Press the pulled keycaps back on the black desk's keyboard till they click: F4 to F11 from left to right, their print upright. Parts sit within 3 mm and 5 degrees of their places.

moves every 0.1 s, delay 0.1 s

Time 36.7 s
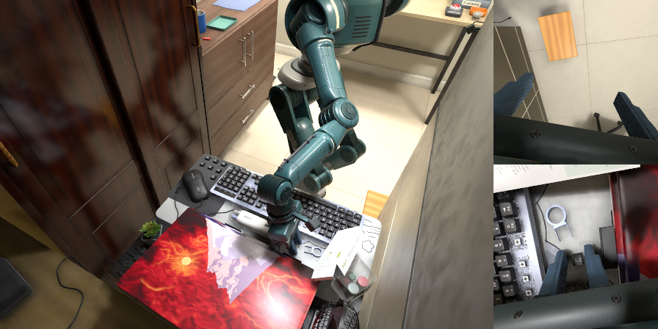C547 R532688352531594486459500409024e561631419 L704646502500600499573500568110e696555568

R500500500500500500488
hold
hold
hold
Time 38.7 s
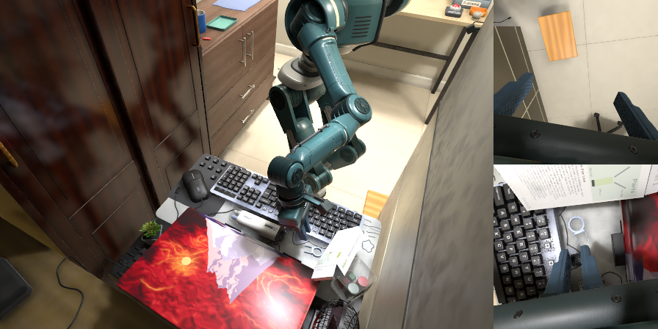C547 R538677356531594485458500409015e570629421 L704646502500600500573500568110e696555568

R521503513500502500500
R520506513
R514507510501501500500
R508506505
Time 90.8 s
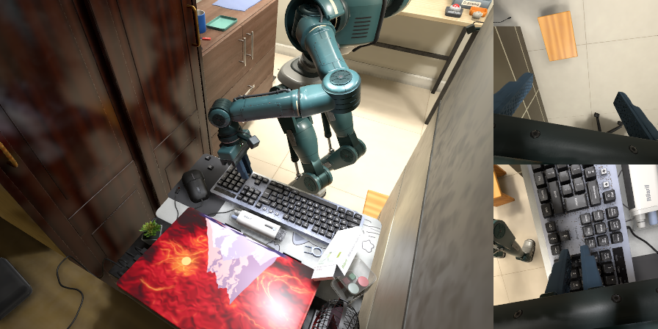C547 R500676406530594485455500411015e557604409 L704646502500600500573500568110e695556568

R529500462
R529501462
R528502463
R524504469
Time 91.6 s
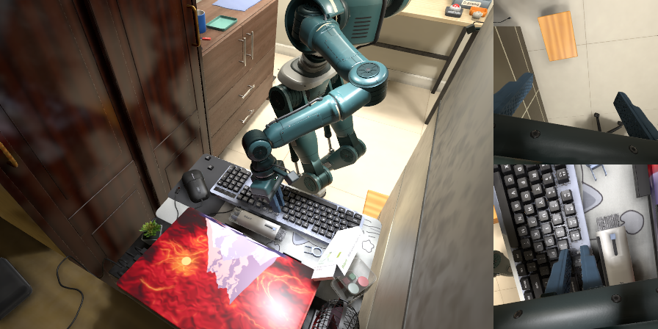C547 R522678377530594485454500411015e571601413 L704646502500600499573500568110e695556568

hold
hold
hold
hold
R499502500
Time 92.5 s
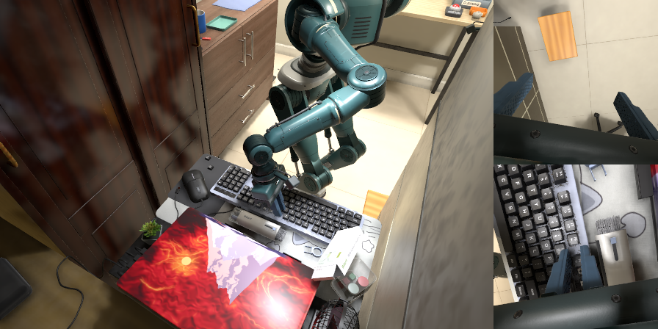C547 R523681376530594484454500411015e571603413 L704646502500600499573500568110e695556568

R500501500500500500507
hold
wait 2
R500499500
R500496500
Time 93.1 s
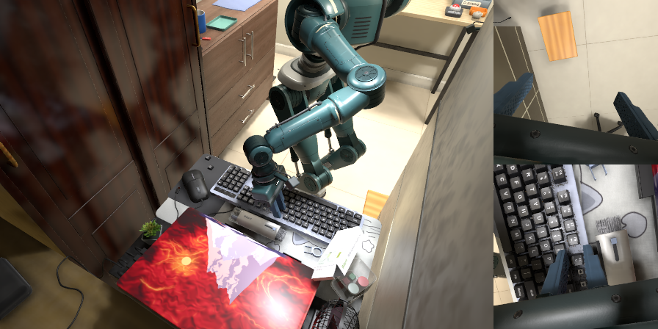C547 R523682376530594484454500411022e571603413 L704646502500600499573500568110e695556568

R500494500
R500495500
hold
hold
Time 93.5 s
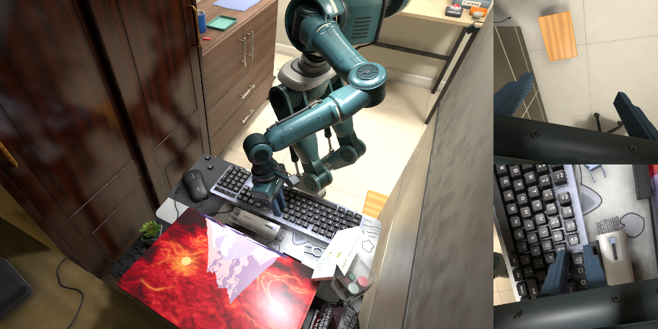C547 R523680376530594484454500411022e571602413 L704646502500600499573500568110e695556568

hold
R500500500500500500479
hold
hold
hold
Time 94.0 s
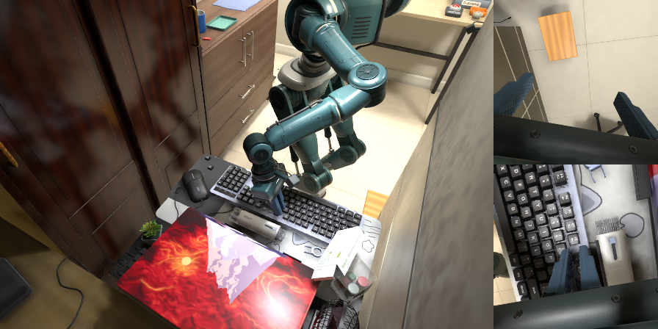C547 R523680376530594484454500411007e571602413 L704646502500600499573500568110e695556568

hold
hold
R500502501
R499505501
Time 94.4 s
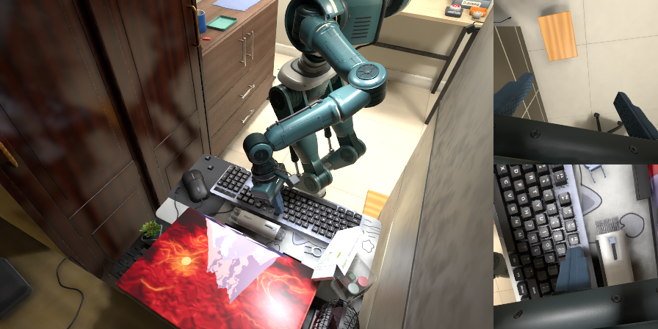C547 R523680376530594484454500411000e571602413 L704646502500600499573500568110e695556568

R499508501
R499510500
R500511500
R500514500
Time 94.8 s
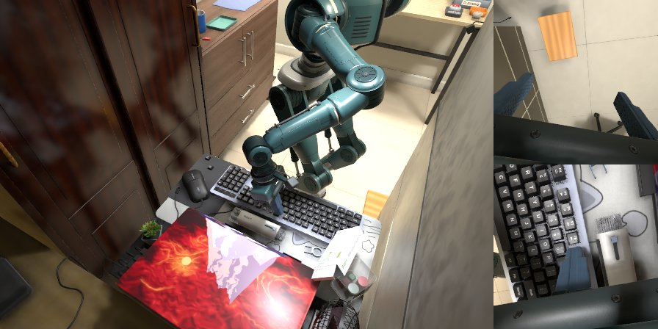C547 R523682376531594484454500411000e570603413 L704646502500600499573500568110e695556568

R500516500
hold
hold
hold
R501500500
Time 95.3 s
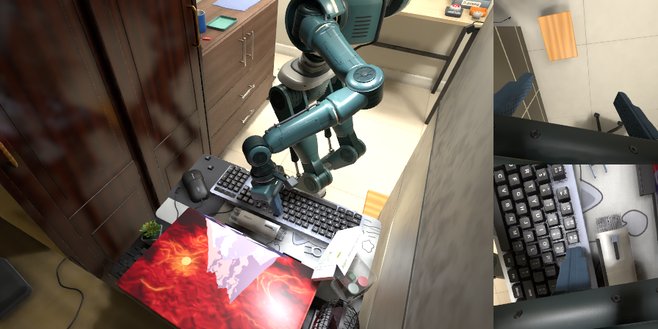C547 R522683377531594483454499411000e570604413 L704646503500600499573500568110e696556568

R500488501
R495484505
R488488512500499500523
R479494520
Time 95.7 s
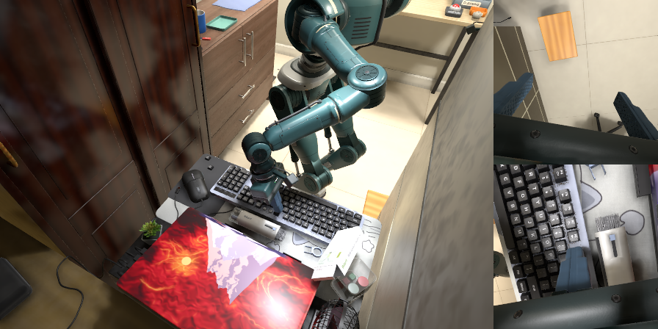C547 R522680377531594484454500411000e571602413 L704646502500600500573500568110e695556568

R470498528500500500500
R467499531
R467499531e475503495
R468500531e474504496
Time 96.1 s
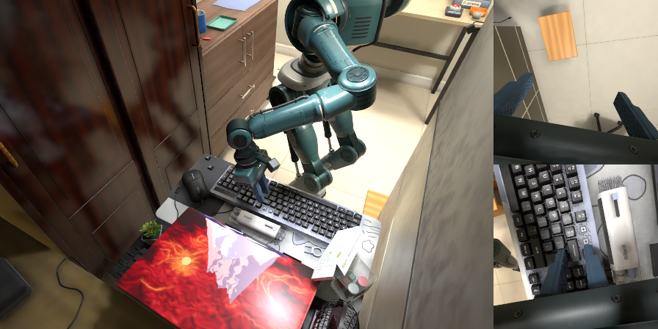C547 R510677388531594484455500411023e564603411 L704646502500600499573500568110e695556568

R467500532e470504496
R467500531e469507498
R467500531e469507499
R467500531
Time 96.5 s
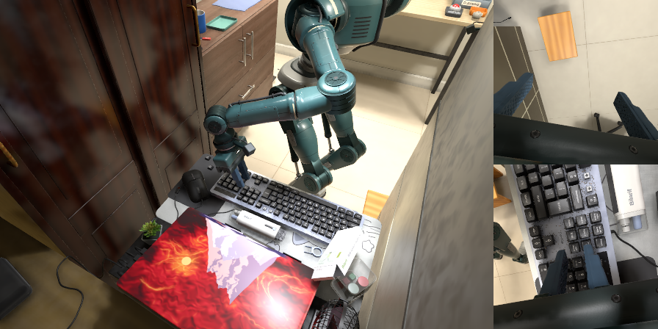C547 R495677402531594484455500411023e551605409 L704646502500600500573500568110e696555568

R468500531
R467501531
R468504531
R474508526
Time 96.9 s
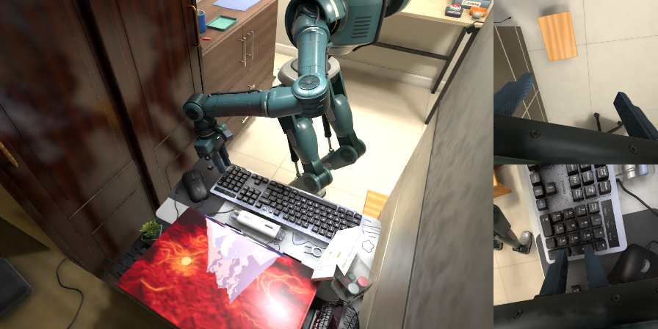C547 R481677415531594484455500411023e536608410 L704646502500600499573500568110e696556568

R480512519
R487514512
R493513507
R497508503
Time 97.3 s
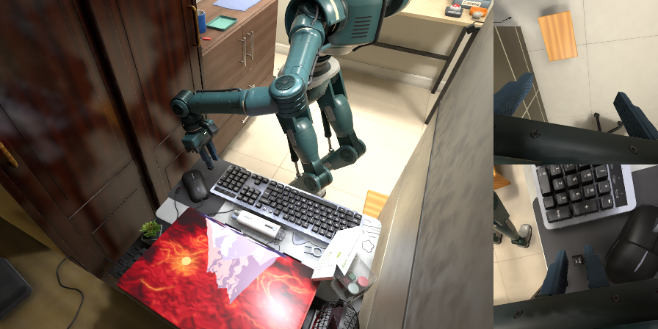C547 R471682424531594484455500411023e524610412 L704646502500600499573500568110e696556568

hold
R500500500
hold
R500501500
R501505500
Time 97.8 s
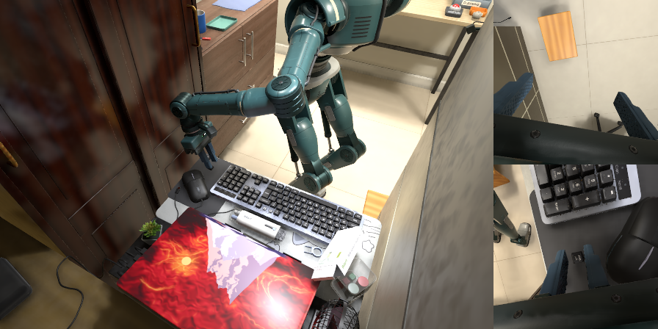C547 R471684424530594485455500411023e523610413 L704646502500600499573500568110e696556568

R501510501
R501509501
R500506500
hold
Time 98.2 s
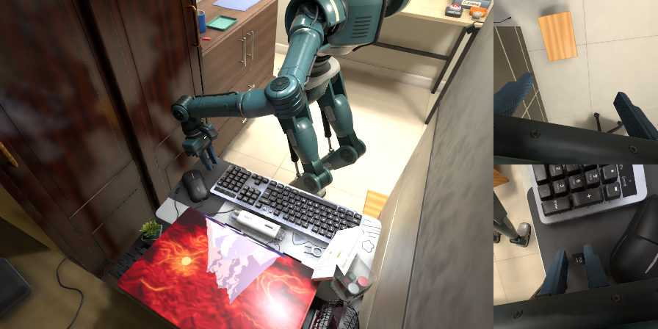C547 R471687425530594485455500411023e523611413 L704646502500600499573500568110e696556568

hold
R500501500500500500489
hold
R500500500
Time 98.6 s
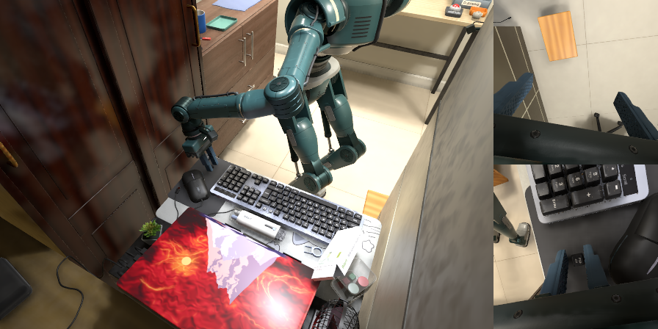C547 R471687425530594485455500411023e523611413 L704646502500600499573500568110e696556568

hold
hold
R501500500500500500496
hold
hold
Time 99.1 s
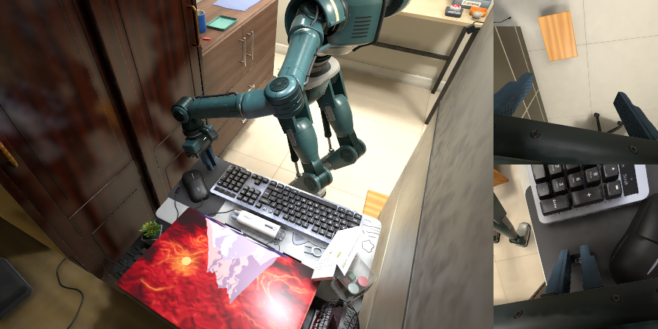C547 R471687425530594485455500411015e523611413 L704646502500600499573500568110e696556568

hold
R500494500500500500508
R500487499
R502483498
R505482495
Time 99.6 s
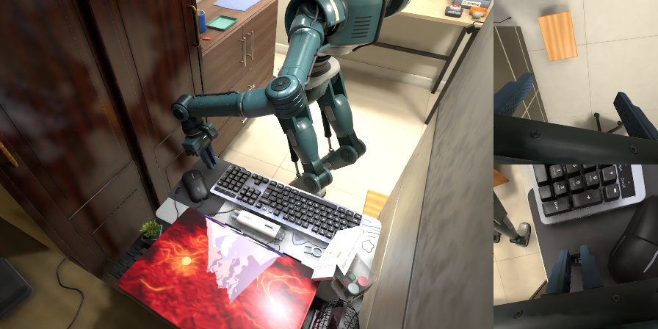C547 R471685425530594485455500411015e524610413 L704646502500600499573500568110e696556568

R510483489
R516485484
R525490476
R531495469
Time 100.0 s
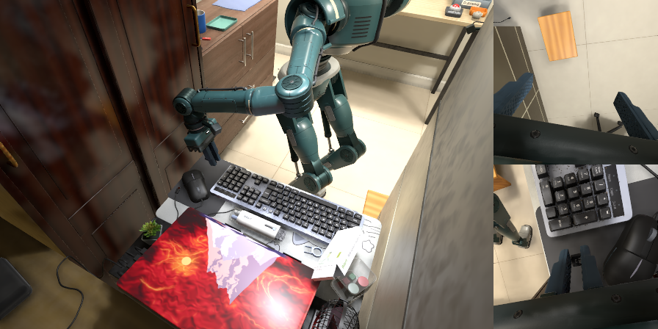C547 R474678421530594485455500411015e530608411 L704646502500600499573500568110e696556568

R534498466
R534500466
R534500467
R534500467
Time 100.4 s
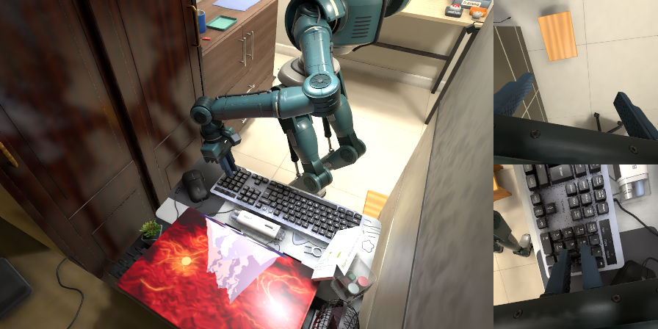C547 R490676406530594485455500411015e546606409 L704646502501600500573500568110e696556568

R534500467
R534501466
R534501466
R533502467
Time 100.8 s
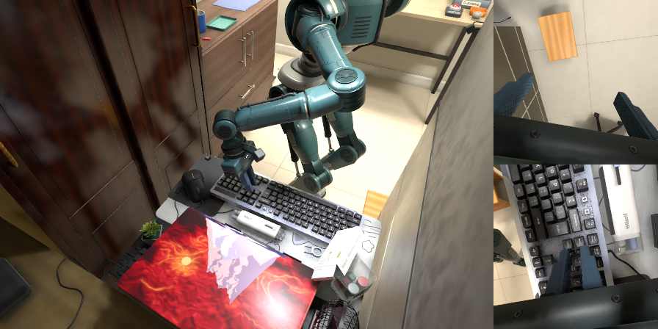C547 R505676392530594485455500411015e560603410 L704646502500600500573500568110e696556568

R527504473
R520506479
R512507487
R507506493
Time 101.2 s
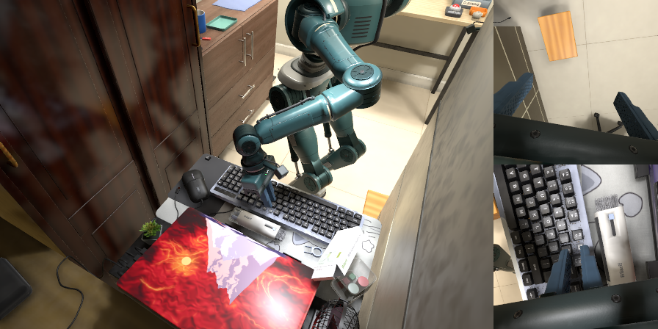C547 R517678380530594485455500411015e568602412 L704646502500600499573500568110e696556568

R503504498
hold
hold
hold
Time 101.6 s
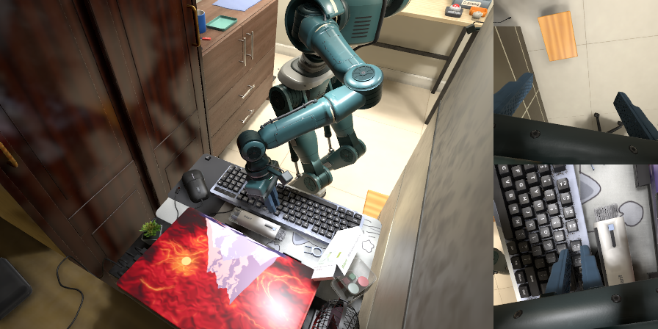C547 R519680379531594485455500411015e569603412 L704646502500600499573500568110e696556568

R499502500500498500500
R499504499500497500500
R499505499
R499504500500499500500
hold
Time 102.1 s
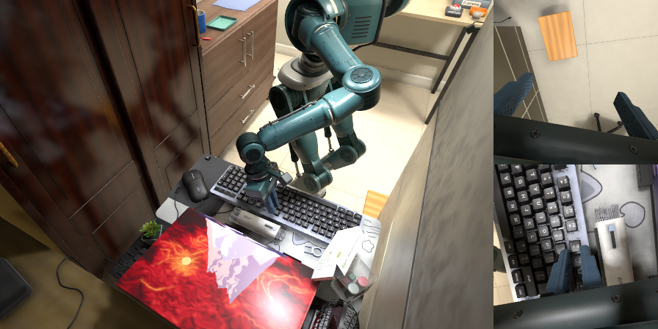C547 R519681378531594485457500410015e568604412 L704646502500600499573500568110e696556568

R500501500500500500510
R500501500500500500506
hold
hold
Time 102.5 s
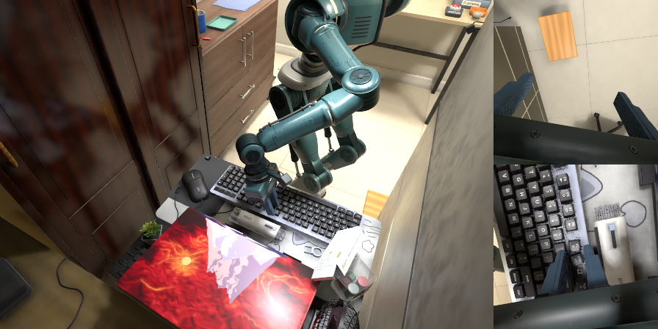C547 R519682378531594486457500410023e568604412 L704646502500600499573500568110e696556568

R500499500
R500496500500502500500
R500493500500504500500
hold
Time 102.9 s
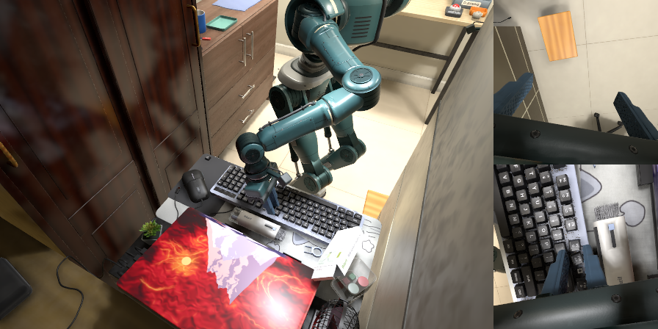C547 R519681378531594485456500410021e568604412 L704646502500600499573500568110e696556568

R500498500
hold
hold
R501503500500492500500
R502506501500486500500
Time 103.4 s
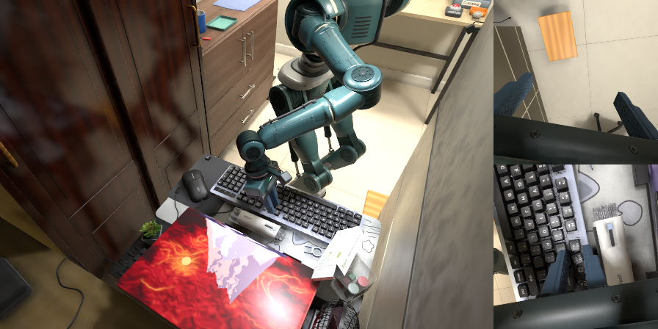C547 R519680378531594485456500410021e568603412 L704646502500600499573500568110e696556568

R501506501500489500500
R500503500
R500501500
R500501500
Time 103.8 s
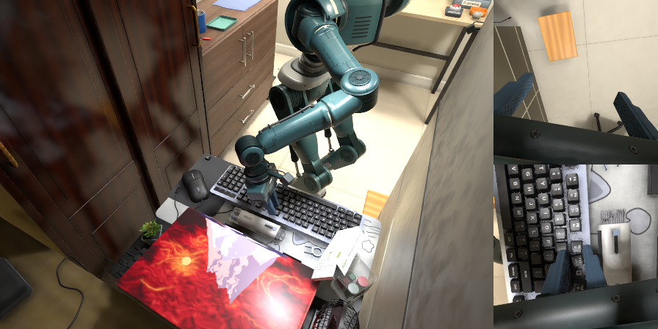C547 R519682379532594489468500405021e567605412 L704646502500600499573500568110e696556568

R500501500500500500497
hold
R500500500500500500497
hold
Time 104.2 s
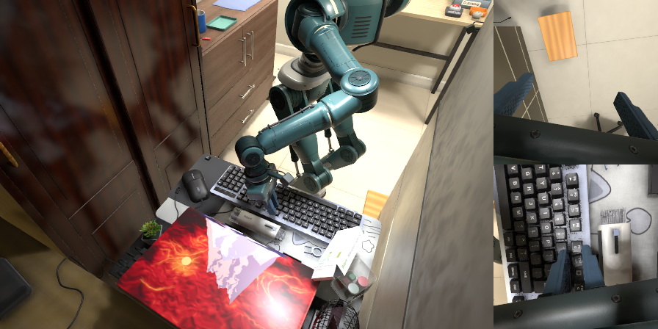C547 R519682379532594489468500405016e567605412 L704646502500600499573500568110e696556568

R500500500500501500497
hold
R500500500500500500500
R500498500
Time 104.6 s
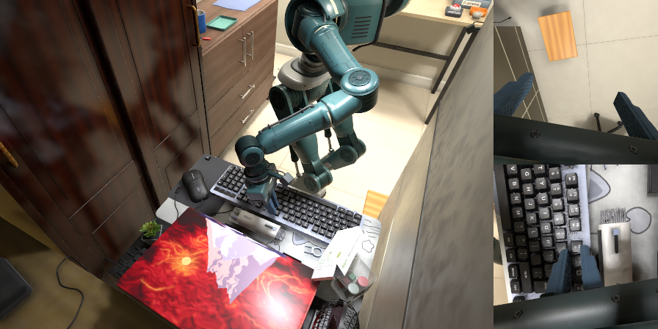C547 R519682379532594489467500406015e567605412 L704646502500600499573500568110e696556568

R500496500500501500500
R500494499500508500500
R500494499500513500500
R500496500500510500500
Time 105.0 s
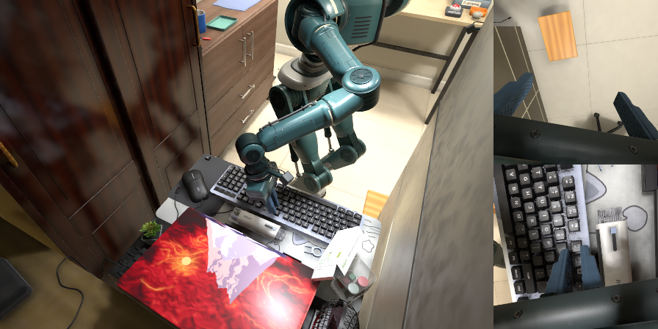C547 R519680379532594487463500407015e568604412 L704646502500600499573500568110e696556568

R499499500
hold
hold
R501503500500501500500
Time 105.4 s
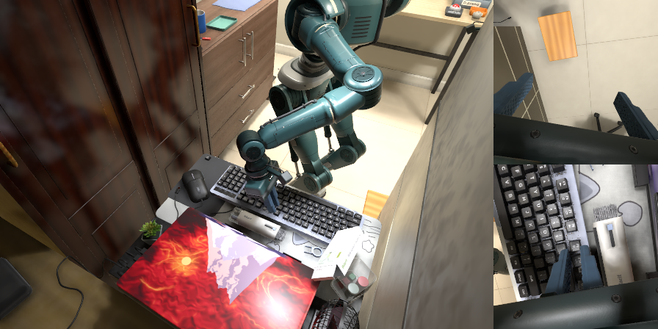C547 R519679378531594485454500411015e569603412 L704646502500600499573500568110e696556568

R501506499500503500500
R500506499
R500504500
hold
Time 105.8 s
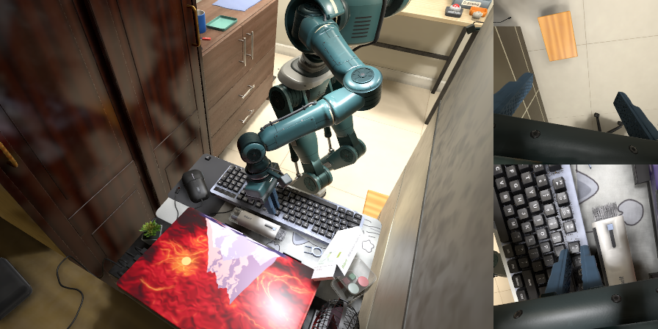C547 R519681378530594484452500412015e569604412 L704646502500600499573500568110e696556568

R500501500500500500507
hold
R500500500
hold
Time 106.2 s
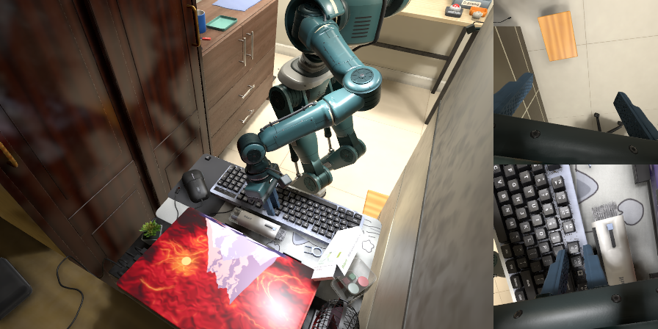C547 R519682378530594484452500412022e568604412 L704646502500600499573500568110e696556568

hold
R501496501500499500500
R501493501500497500500
R500495500
hold
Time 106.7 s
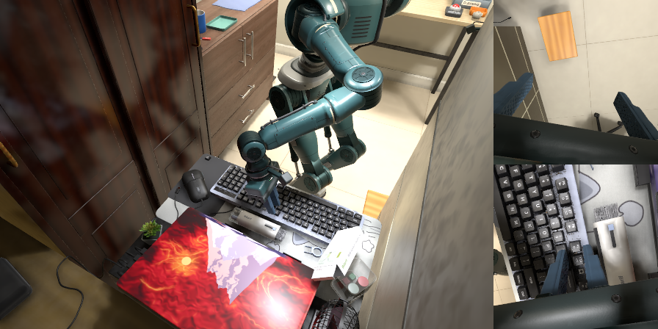C547 R519680378530594484454500411022e569603412 L704646502500600499573500568110e696556568

hold
hold
R500500500500500500479
hold
hold
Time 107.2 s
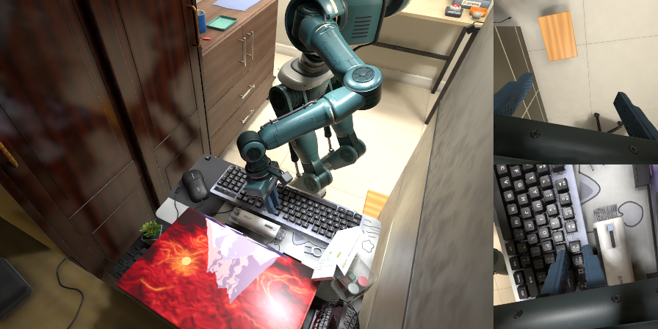C547 R519680378531594484455500411016e569603412 L704646502500600499573500568110e696556568

hold
hold
R499502501
R497505502
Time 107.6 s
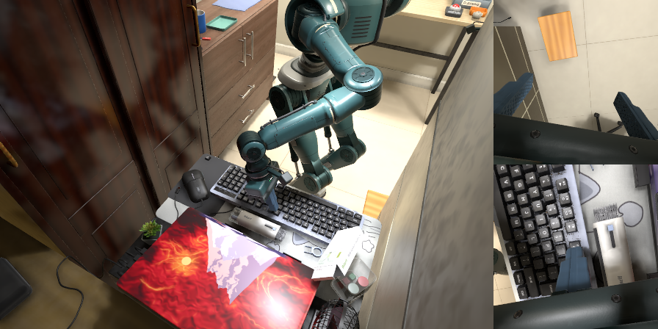C547 R519680378531594484455500411000e569603412 L704646502500600499573500568110e696556568

R498509501
R499511500
R500511500
R500515500
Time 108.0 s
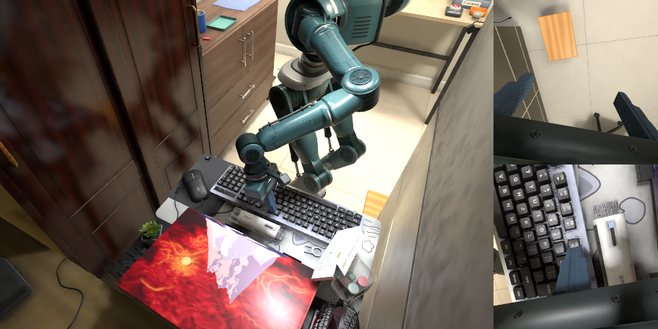C547 R518682379531594484455500411000e568605412 L704646502500600499573500568110e696555568

R501515500
R501515500
hold
hold
R501500500
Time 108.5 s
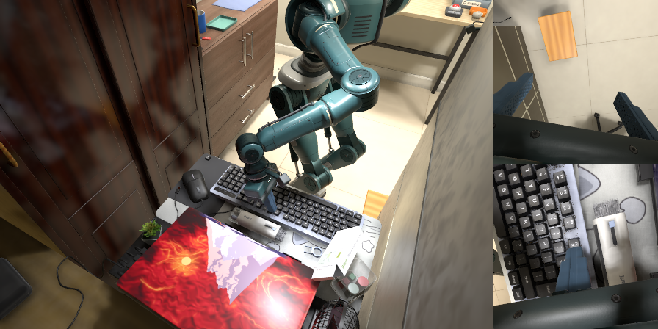C547 R518683379531594483455499411000e567605412 L704646503500600499573500568110e696556568

R500487501
R496483506
R489488513500500500523
R479495523e486496496
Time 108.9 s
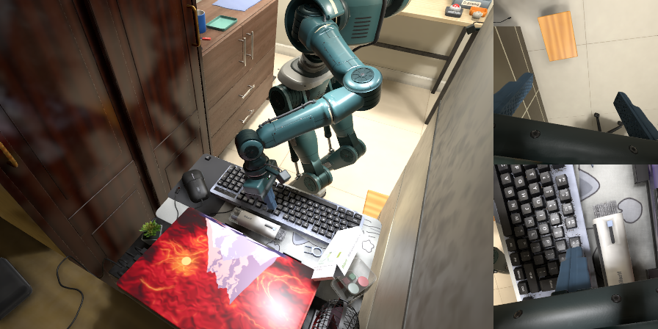C547 R518679379531594484455500411000e568603412 L704646502501600500573500568110e696556568

R471498532e480499495
R469499537e479506496
R468500539e474507496
R467500538e471508497
